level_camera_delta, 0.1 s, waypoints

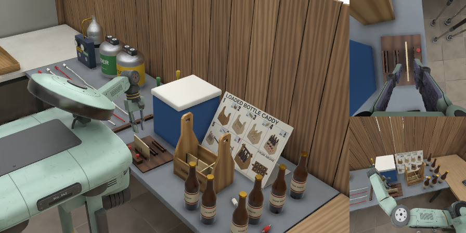R -168 1103 1683, 15 96 -23, -85 0 -53, 28. Base. Camera 1261, 0 53 85, 100 0 0

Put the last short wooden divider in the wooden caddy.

R490525515500493500500 B500500500
